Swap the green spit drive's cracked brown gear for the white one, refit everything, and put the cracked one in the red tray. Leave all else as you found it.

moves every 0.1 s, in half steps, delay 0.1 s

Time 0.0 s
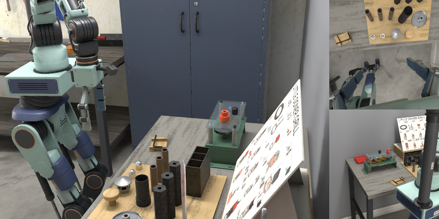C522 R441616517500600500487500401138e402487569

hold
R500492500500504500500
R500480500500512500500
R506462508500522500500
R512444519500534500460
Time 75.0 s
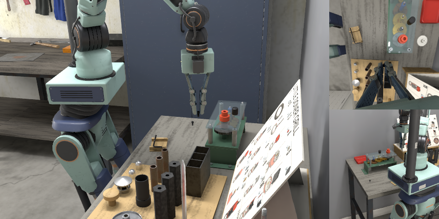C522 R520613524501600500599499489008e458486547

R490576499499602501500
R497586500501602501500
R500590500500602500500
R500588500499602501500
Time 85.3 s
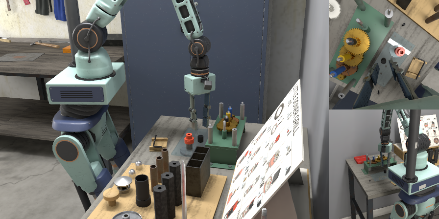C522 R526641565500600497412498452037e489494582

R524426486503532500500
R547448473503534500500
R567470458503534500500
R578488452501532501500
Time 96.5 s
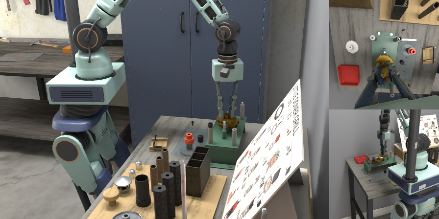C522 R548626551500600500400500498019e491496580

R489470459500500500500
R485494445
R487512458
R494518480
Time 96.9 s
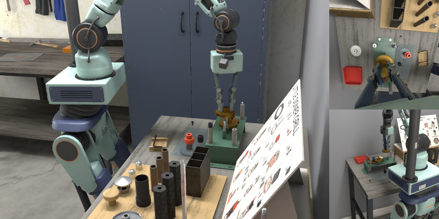C522 R546619544500600500400500498019e488493578

R498512496
R500504500
hold
hold
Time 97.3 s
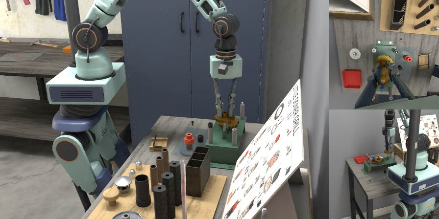C522 R545622541500600500400500498019e489495576

hold
R500508500
R499518499
R497534500
R499542501
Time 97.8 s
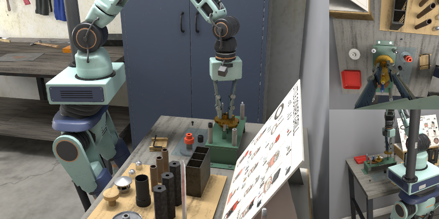C522 R545624541500600500400500498019e490496576

R500538500
R500526500
R500512500
R500506500500500500517
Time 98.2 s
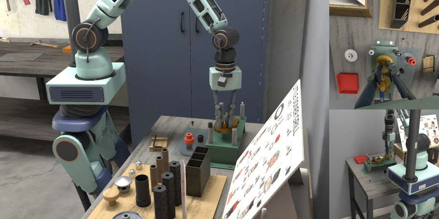C522 R545632541500600500400500498019e494499574

hold
hold
hold
hold
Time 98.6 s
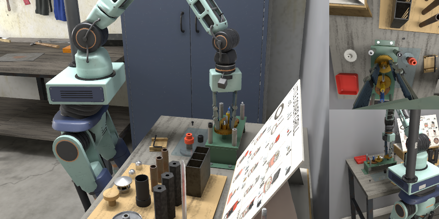C522 R545633541500600500400500498036e494500574

hold
R500488500
R500474500
R502458507
R506454520
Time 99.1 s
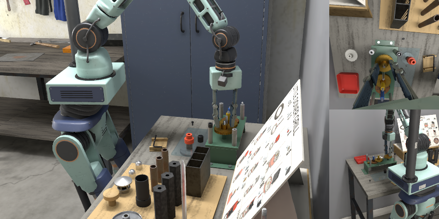C522 R545630541501600500400501498036e493498575

R514468546
R522488570
R524502580
R522510573
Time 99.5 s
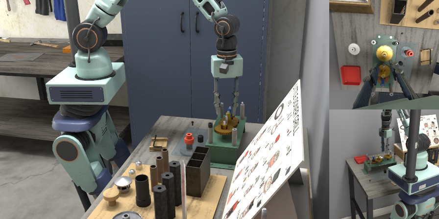C522 R548624550501600500400501498036e490495580

R516528550
R508544524
R503542508
R501528501
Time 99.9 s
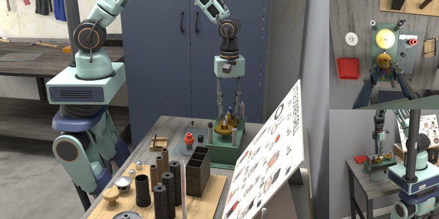C522 R551629562500600500400500498036e494498586

R500514500
R500506500500500500463
hold
R500502500
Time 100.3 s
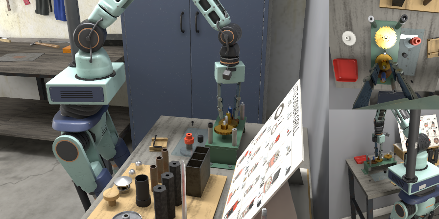C522 R552633562500600500400500498035e496500585

hold
hold
hold
hold
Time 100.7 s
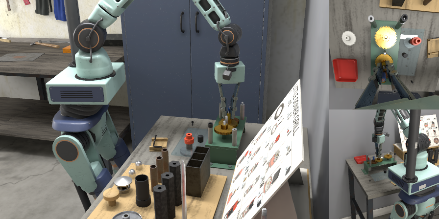C522 R552634562500600500400500498014e496500585

R499490499
R499476499
R500458500
R503446503
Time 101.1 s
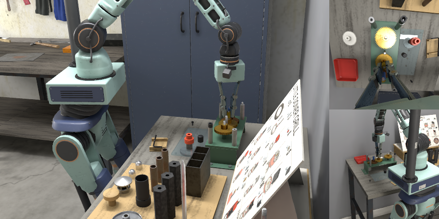C522 R552631562500600500400500498013e494499586

R513452512
R525468529500500500500
R543486548
R553496558
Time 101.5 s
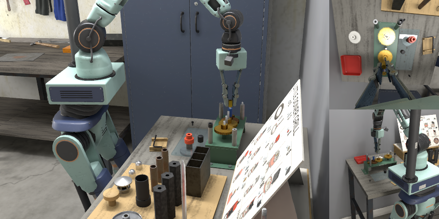C522 R554622565500600500400500498013e491496588

R556502560
R550502555
R531508537
R515514516
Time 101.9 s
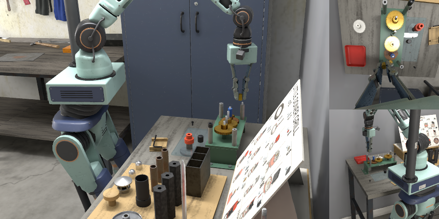C522 R565621577500600500400500498013e496501594

R504512504
hold
hold
R500500500
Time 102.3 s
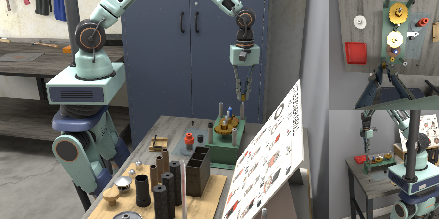C522 R567623580500600500400500498013e497503595

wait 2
R500508500
R500518500
R500520500
R499518499
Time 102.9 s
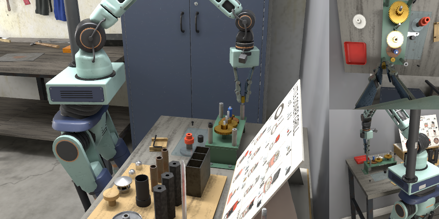C522 R567626580500600500400500498013e498504595

R499510499
R500504500500500500523
hold
R500502500
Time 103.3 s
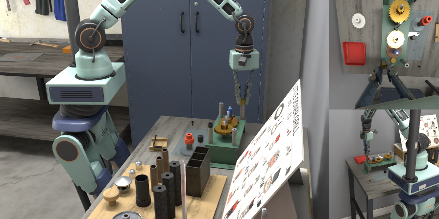C522 R567628580500600500400500498017e499505595

hold
hold
hold
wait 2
R500488500
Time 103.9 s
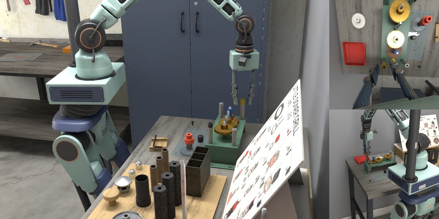C522 R567628580500600500400500498036e499505595

R499474499
R493462490
R481462479
R462474456
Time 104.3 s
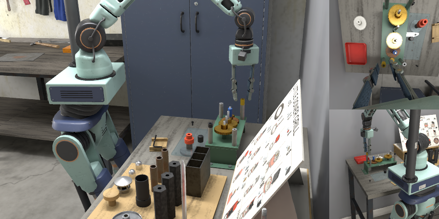C522 R566622578501600500400501498036e497502594

R447492440
R443502435
R447508442
R465528462
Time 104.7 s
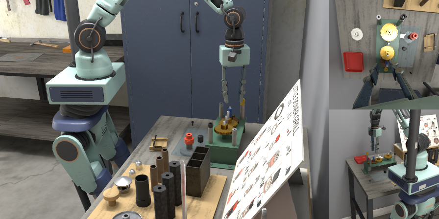C522 R555620566501600500400501498036e491496589

R484550482
R496564493
R499564499
R500548500
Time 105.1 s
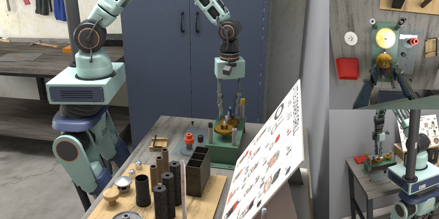C522 R552631562500600500400500498036e494498586

R500530500
R500514500
R501506501500500500463
hold
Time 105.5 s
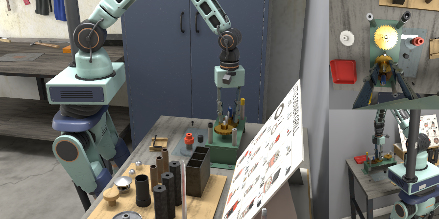C522 R552637562500600500400500498036e498502585

R500502500
hold
hold
hold
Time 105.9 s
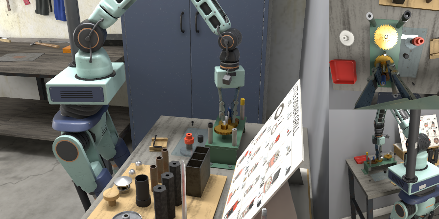C522 R552637562500600500400500498020e498502585

hold
R500490500
R500478500
R500458500
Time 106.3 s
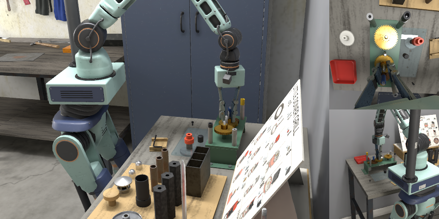C522 R552636562500600500400500498019e497502585

R500444500
R500436500
R500436497
R494452480
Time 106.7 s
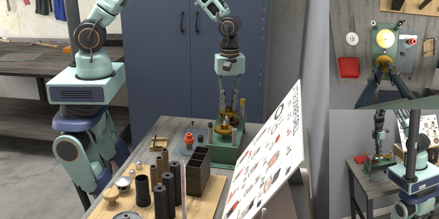C522 R552624562500600500400500498019e492497586

R487470461
R481486438
R478496427
R478502430
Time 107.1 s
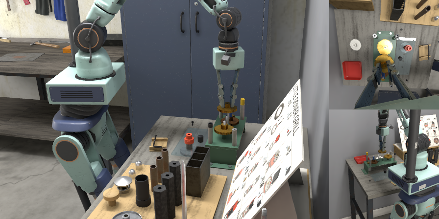C522 R548619552500600500400500498019e488493583

R481506441499500499500
R489512465
R495516485
R500510497
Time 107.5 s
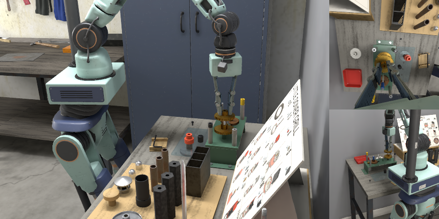C522 R545621541501600500400501498019e488494577

hold
R500500500
hold
hold
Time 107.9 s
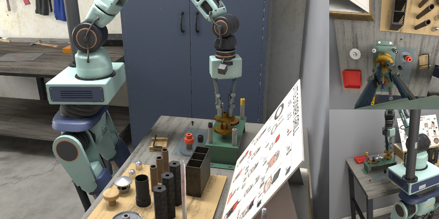C522 R545622541501600500400501498019e489495576

hold
R499508501
R499516501
R499520499
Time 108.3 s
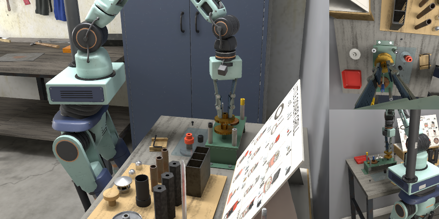C522 R545624541501600500400501498019e489495576

R500518500
R500512500
R500504500500500500517
hold
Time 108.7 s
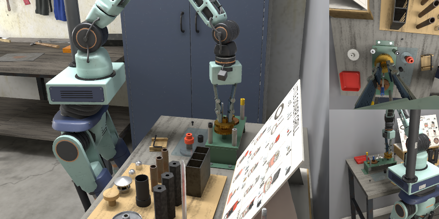C522 R545627541501600500400501498020e491497576

hold
hold
hold
hold
R500488500
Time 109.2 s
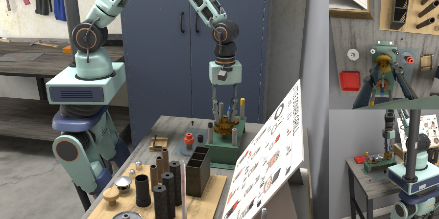C522 R545627541501600500400501498036e491497576

R502476504
R506472522
R514476543
R522486570
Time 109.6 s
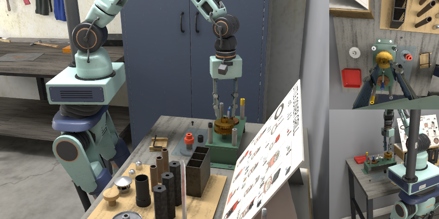C522 R546622544501600500400501498036e489495577

R528494590
R530500597
R530504594
R521516571
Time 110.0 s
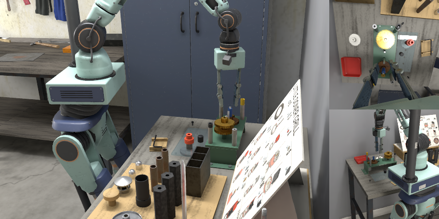C522 R552621563500600500400500498036e489494586

R516532548
R508550521
R502560507
R500550500
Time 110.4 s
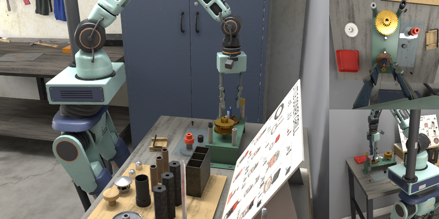C522 R555629572500600499400500498036e493498591

R499532499
R499516499
R500506500500500500463
hold
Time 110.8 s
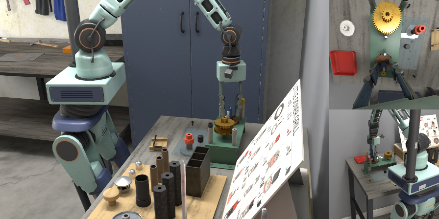C522 R555636572500600500400500498036e497502591

R500502500
hold
hold
hold
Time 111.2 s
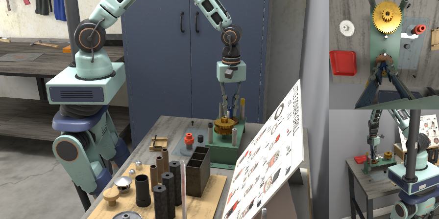C522 R555636572500600500400500498014e497502591

hold
R500490500
R500476500
R500456500
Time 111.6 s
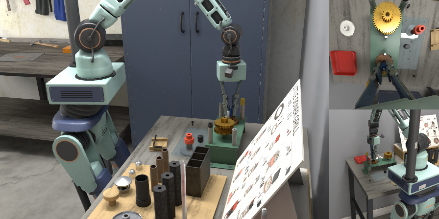C522 R555635572500600500400500498013e497502591

R499442499
R497444489
R492456476
R489478459
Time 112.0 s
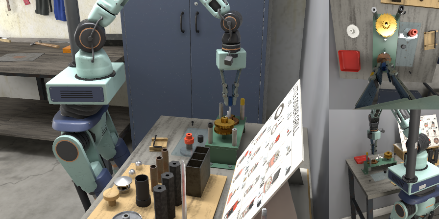C522 R554623571501600500400501498013e491496591

R486498448
R489512462
R494518483
R498514496
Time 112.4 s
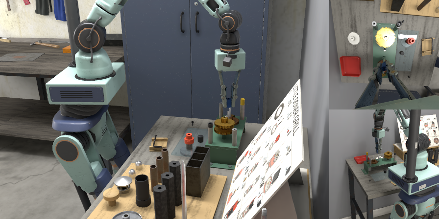C522 R552623562500600500400500498013e490495587

hold
hold
R500500500
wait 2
R500508500
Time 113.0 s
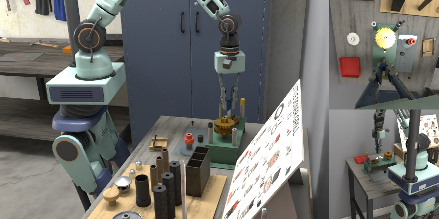C522 R552624562500600500400500498013e491496586

R500518500
R500530500
R500540500
R500548500
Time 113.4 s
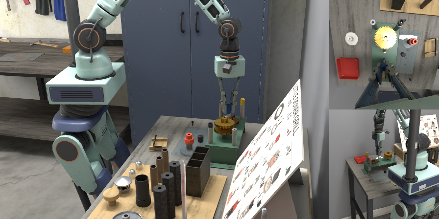C522 R552629562500600500400500498013e493498586

R500552500
R500542500
R500526500
R500512500
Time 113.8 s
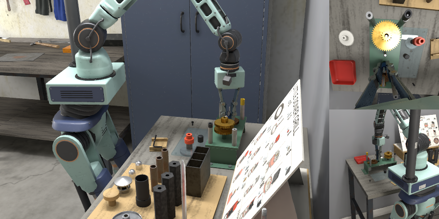C522 R552639562500600500400500498013e498503585

R500504500501500499523
hold
hold
hold
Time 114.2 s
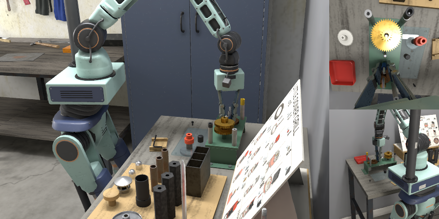C522 R552640562501600500400501498026e499504584

hold
hold
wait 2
R500488500
R500476500
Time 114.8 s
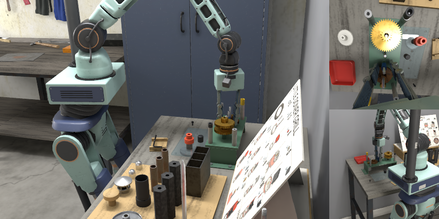C522 R552640562501600500400501498036e499504584

R500456500
R500440503
R502438510
R506450520
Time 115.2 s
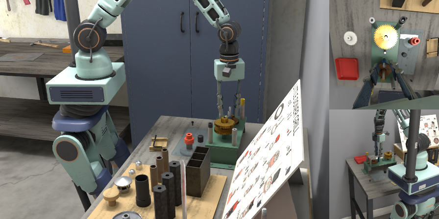C522 R552629562501600500400501498036e494499585

R513474536
R516498550
R513526542
R506546522
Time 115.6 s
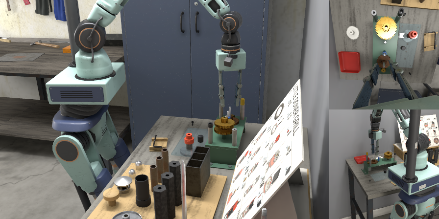C522 R554625571501600500400501498036e491496590

R504558507
R501558501
R500544500
R500526500
